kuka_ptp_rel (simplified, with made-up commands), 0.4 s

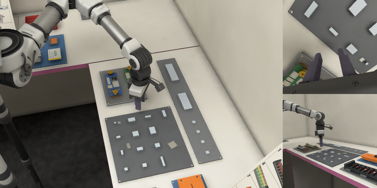R joints -52 104 105 121 84 70 -27, 652 -40 55, -1 0 -100, -62 -79 1, 35. Torso joints 663. Base. Camera 389 -861 1018, 21 65 -73, 95 -31 0

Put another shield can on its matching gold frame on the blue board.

PTP_REL {A1 15.35, A2 -2.62, A3 -0.55, A4 -9.74, A5 -0.47, A6 2.48, A7 12.35}
